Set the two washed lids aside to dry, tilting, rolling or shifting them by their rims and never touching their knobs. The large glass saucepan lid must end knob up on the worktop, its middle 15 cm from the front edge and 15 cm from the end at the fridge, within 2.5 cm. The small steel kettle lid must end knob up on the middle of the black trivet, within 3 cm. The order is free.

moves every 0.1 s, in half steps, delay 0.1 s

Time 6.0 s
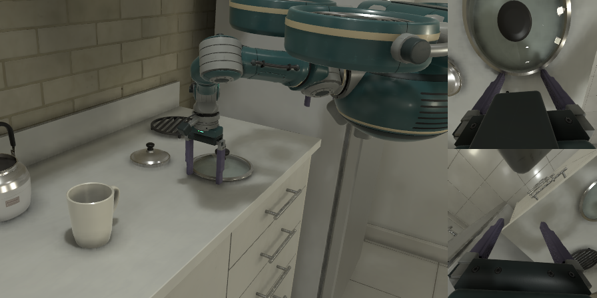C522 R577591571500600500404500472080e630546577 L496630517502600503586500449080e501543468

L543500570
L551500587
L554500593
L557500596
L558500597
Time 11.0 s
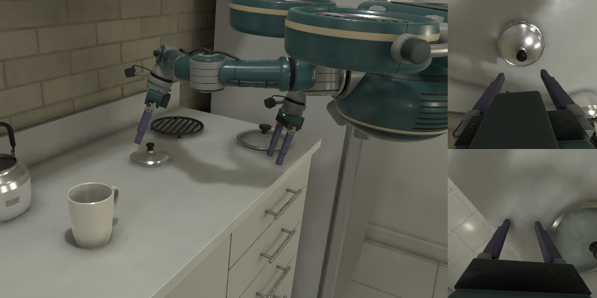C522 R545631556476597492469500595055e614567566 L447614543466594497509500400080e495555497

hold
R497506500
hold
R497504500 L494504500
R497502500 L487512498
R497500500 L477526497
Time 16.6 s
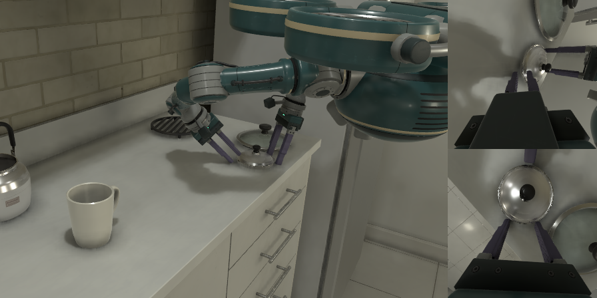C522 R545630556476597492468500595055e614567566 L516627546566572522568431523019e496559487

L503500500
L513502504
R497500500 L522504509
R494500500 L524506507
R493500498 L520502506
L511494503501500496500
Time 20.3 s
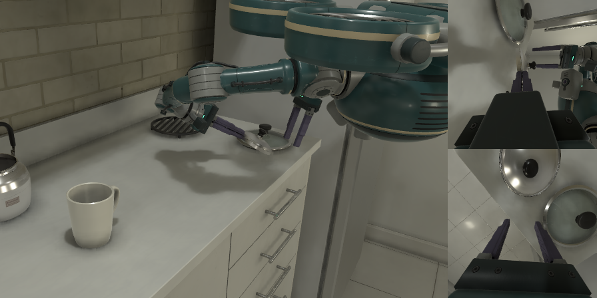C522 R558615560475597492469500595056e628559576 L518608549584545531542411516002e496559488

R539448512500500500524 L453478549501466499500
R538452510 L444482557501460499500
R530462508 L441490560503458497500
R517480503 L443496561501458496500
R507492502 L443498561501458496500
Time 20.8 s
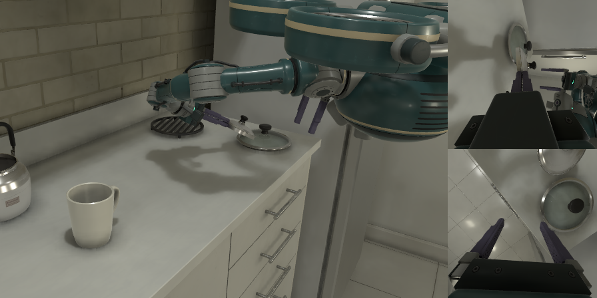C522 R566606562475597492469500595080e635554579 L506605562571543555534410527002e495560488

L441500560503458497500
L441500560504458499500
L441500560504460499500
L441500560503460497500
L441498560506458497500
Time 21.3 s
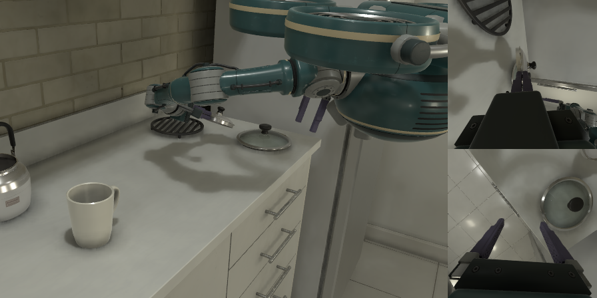C522 R566606562475597492469500595080e635554579 L492605576550540577522408534002e496562490

L443500561506458497500
L441500560504458499500e506524509
L441500560504458499500e507528513
L441502560504458499500e508530517
L443508559506458500500e510532524
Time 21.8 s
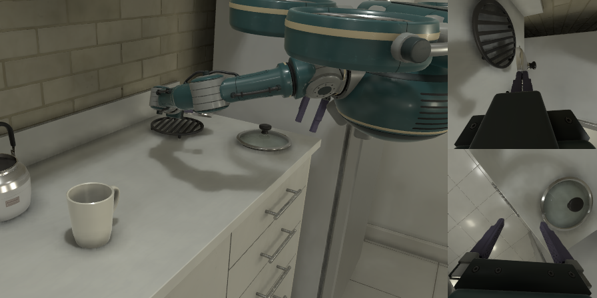C522 R566606562475597492469500595080e635554579 L478605590522537590508407536002e497567493

L445522559506460500500e515542533
L451538550504466501500e522548540
L468546533503476500500e524548536
L486544514500488500514e521538524
L497530503
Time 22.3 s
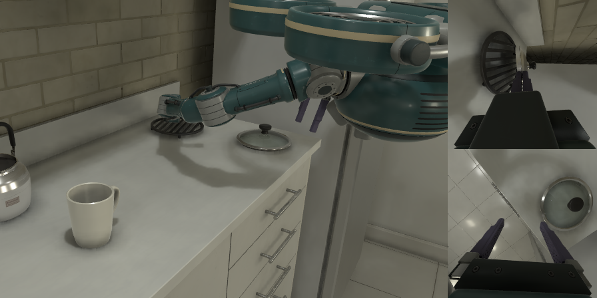C522 R566605562475597492469500595080e635554579 L469613600500534594500406534002e501577501

L500514500
hold
hold
hold
L500502500
L500508497490500501500
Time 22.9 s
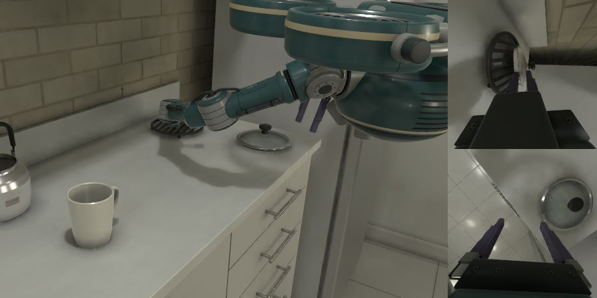C522 R566606562475597492469500595080e635554579 L469615600500534594500406534016e502578502

L500518494480500500500
L500524494473500501500
L500528494469500500500
L500528497469500500500
L499524499472500500500
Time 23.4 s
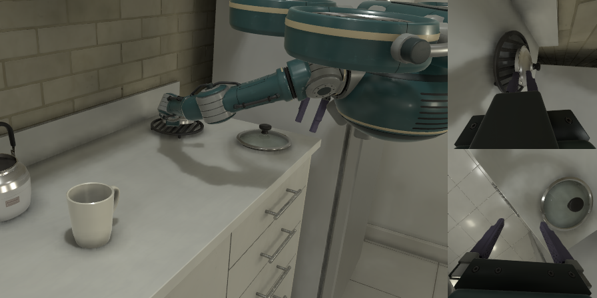C522 R566606562475597492469500595080e635554579 L469620599500551586500414551016e500573505

L499518499479500501500
L499512499486500500500
L499504490
L500496480497500500514
L500478469
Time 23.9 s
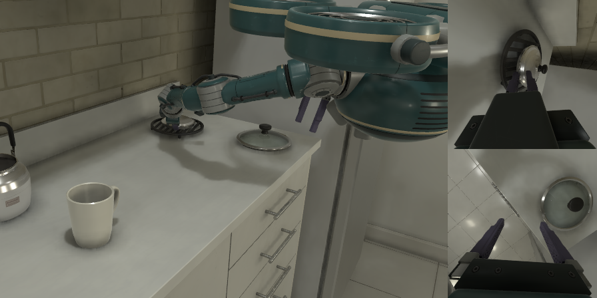C522 R566606563475597492469500595080e635554579 L468623598500561579499421561016e500571506

L502458467497500500534
L500432469494500500500
L500414472494502500540
L499406476497502500540
L499414482499500499532
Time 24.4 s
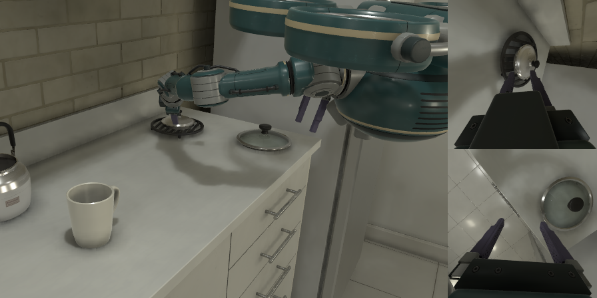C522 R566606562475597492469500595080e635554579 L468609591499564577500423564042e496561496

L500444489
L501476496
hold
hold
hold
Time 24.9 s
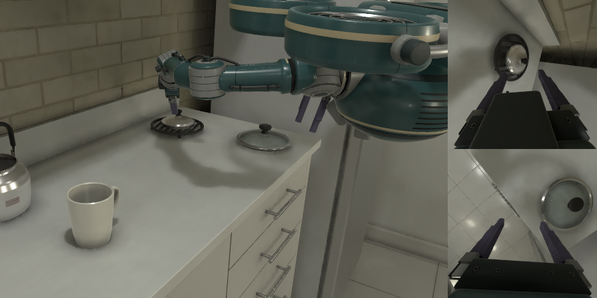C522 R566606562475597492469500595080e635554579 L469600589500564576499423564070e495558494

hold
L500500500
hold
hold
hold
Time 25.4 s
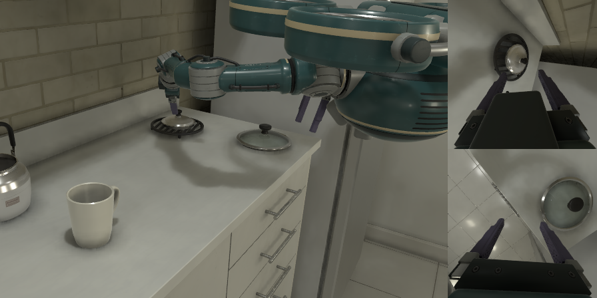C522 R566606562475597492469500595080e635554579 L469600589500564577499423564070e495558494

hold
hold
hold
hold
hold
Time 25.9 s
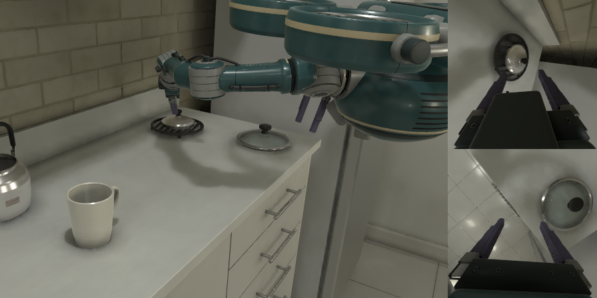C522 R566606562475597492469500595080e635554579 L469600589500564577499423564070e495558494

done
